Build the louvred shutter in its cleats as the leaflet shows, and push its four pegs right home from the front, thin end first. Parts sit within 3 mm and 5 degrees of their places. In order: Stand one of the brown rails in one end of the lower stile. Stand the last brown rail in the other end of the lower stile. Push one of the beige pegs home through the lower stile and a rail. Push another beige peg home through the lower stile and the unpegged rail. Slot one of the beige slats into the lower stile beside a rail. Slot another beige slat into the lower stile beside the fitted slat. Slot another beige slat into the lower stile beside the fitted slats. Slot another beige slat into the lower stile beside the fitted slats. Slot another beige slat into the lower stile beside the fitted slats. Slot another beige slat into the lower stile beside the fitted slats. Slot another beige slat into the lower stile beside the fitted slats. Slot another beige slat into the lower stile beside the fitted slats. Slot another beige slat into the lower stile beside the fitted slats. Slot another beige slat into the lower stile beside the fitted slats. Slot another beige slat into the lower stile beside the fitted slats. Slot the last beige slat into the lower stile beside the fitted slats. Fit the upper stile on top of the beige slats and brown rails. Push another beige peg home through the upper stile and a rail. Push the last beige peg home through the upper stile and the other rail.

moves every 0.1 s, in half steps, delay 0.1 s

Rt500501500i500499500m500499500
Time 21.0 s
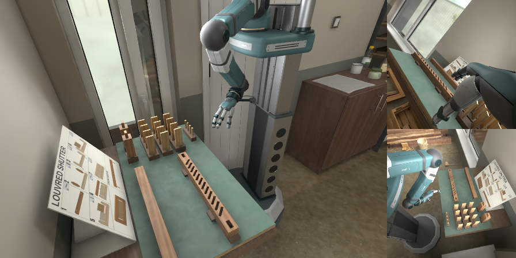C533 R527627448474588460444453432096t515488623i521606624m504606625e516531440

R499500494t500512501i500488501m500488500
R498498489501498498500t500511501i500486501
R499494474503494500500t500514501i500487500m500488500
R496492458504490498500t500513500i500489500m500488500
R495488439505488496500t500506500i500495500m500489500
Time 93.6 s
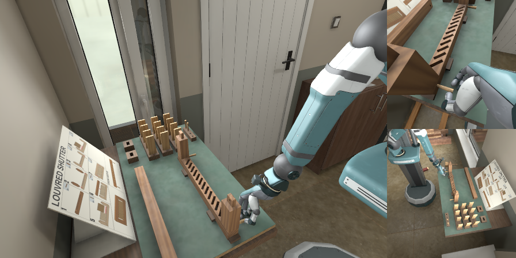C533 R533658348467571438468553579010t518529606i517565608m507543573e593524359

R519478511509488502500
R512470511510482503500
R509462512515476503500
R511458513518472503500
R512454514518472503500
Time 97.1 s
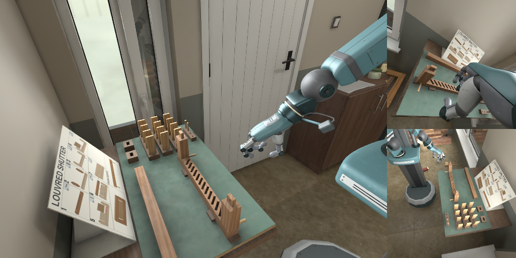C533 R543602362500600500400500501028t516517607i516577608m506543574e643498365

B539500499
B546500500
B552500500
B557500499
B562500499
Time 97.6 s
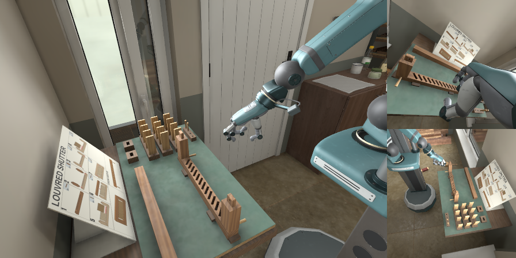C533 R533602385500600500400500501028t516517607i516577608m506543574e634498385

B565500499
B568500499
B570500499
B570500499
B570500499
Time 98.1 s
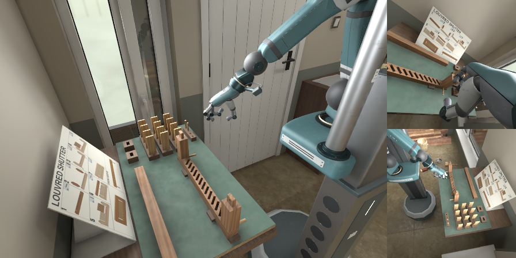C533 R518602419500600500400500501028t516517607i516577608m506543574e620498418

B569500499
B568500499
B565500499
B560500500
B554500500
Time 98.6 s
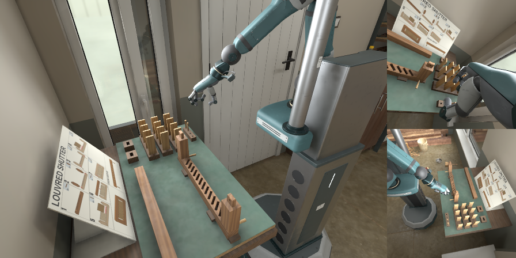C533 R504602454500600500400500502028t516517607i516577608m506543574e606498453

B549500499
B543500499
B537500500
B529500500
B521500500
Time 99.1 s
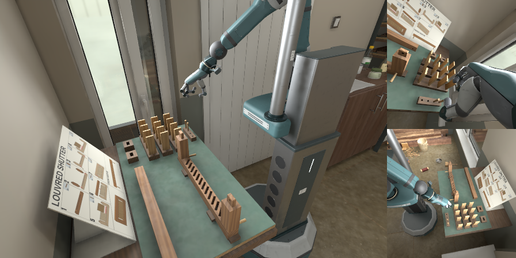C533 R495602476500600500400500502028t516517607i516577608m506543574e596498476

B512500500
B505500501
B502500505
B503500514
B506500525
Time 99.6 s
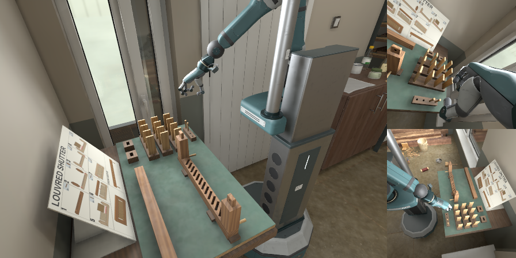C533 R493602479500600500400500501028t516517607i516577608m506543574e593498482

R500500500 B509500535
B512500544
B514501552
R500500500 B516501559
B517501564
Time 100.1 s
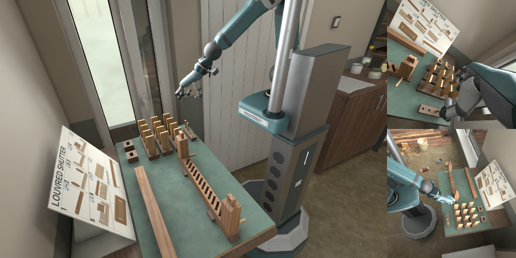C533 R490602466500600500401500485028t516517607i516577608m506543574e589498485

B519501570
R501500498 B520501575
B521502578
B522502580
B522502579
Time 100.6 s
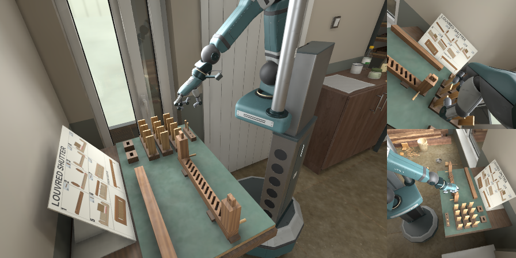C533 R490602442500600500409500458028t516517607i516577608m506543574e580498487

B521502578
B521502577
B521502575
B519501570
B517501565
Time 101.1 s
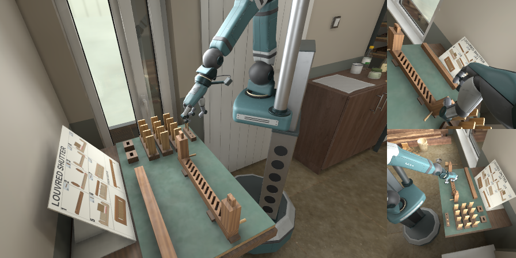C533 R497602418500600500426500433028t516517607i516577608m506543574e570498488

B516501560
B514501553
R499500502 B512501544
B510501535
B507501527
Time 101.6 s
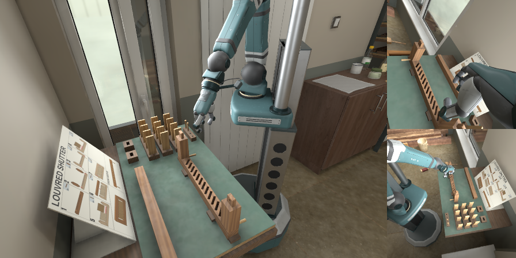C533 R505602403500600500440500420028t516517607i516577608m506543574e562498486

B504501517
R499500502 B502500507
hold
R500500500
hold
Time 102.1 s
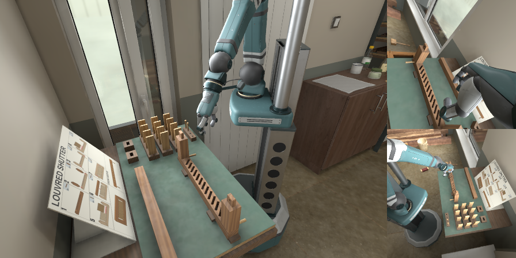C533 R507602400500600500444500417028t516517607i516577608m506543574e560498485

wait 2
Rt500500501i499501501
Rt501496507i498506509
Rt504488515i498516516
Rt500478515i500521514
Rt497477509i501520506
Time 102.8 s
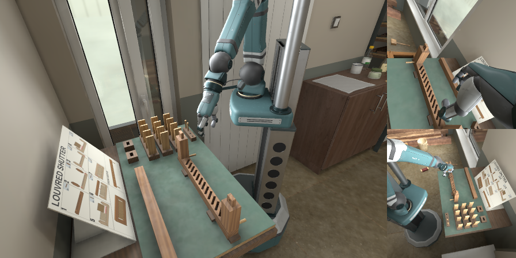C533 R507602400500600500444500417037t517512614i514585618m506543574e560498485

Rt497483502
Ri501505499
Ri500501500
hold
R496500502t500515501i500490501
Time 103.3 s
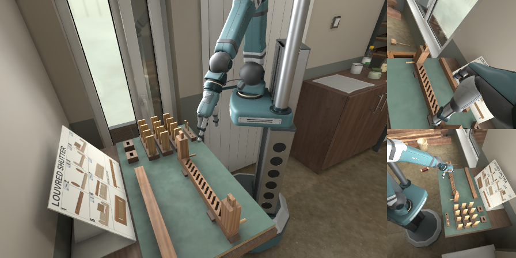C533 R507602400500600500444500417071t515488623i515605624m506543574e561498485

R491502506500502500500t500516501
R481504513500506500500t500514501i500485501
R467506521500510500500t500511500i500488500
R450508530500514500500t500513500i500488500
R433510540502518501500t500511500i500489500
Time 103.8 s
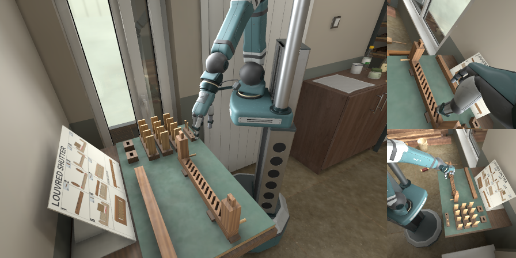C533 R502603404500600500439500421042t515507625i515586625m506543574e560498485

R421512546502520501500t500503500i500497500m500500499
R412514552500522503500t500501500i500497500m500501500
R407514558500524503500t500498500
R406514560502524501500t500503500i500495500m500500499
R405514559502522501500t500502500i500498500m499500500
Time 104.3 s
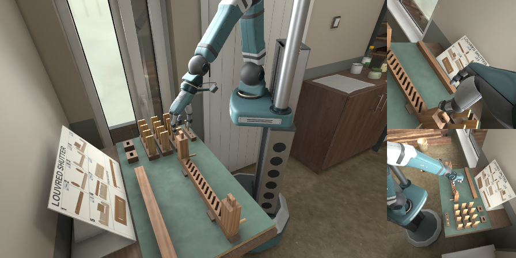C533 R481607416500600501424500434033t515514625i515579625m506544574e553499483

R403514561500522503500t500503500i500497500
R403514561500522503500i499500500m500500501
R405514562502520501500
R409520560502518501500i500501500
R418530554500516503500
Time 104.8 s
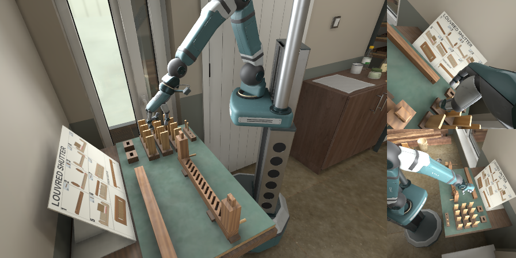C533 R456611431500600502413501451028t515517625i515577626m506544574e541502480

R434544543500512503500
R456560530
R476568519502504501500
R490562510
R496548505
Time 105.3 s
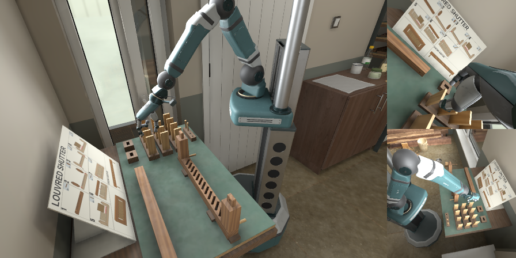C533 R444626439500600503409501458029t515517625i515577626m506544575e526509477

R500532503
R502518501
R500508500
hold
hold
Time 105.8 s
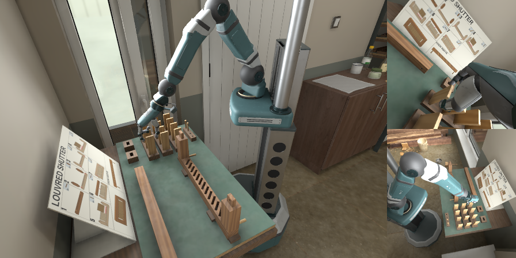C533 R443632439499600503409500458029t515517625i515577626m506544575e522513475

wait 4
Rt500511500i500489500
Rt500504499i500496499m500500499
Rt500503500i500497500m500500499
Rt500501500i500497500
Rt500506499i500493499m500500499
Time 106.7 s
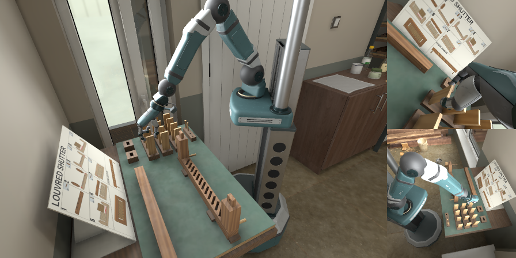C533 R443632439499600503409500458021t515522624i515572625m506544574e522513475

Rt500510498i501489498m500500497
R500496500m500500497
R500488500t500510498m500500497
R502476501t501509498m500500497
R502460501m500500497
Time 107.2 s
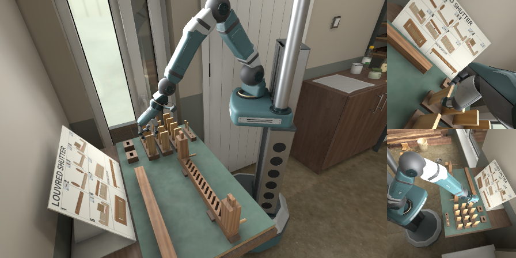C533 R443630439499600503409500458018t515523624i515570625m506544570e522512476

R501446498m500500497
R502438494500498500500
R509444482500496500500m500500497
R520464460500490500500
R534482440500486500500
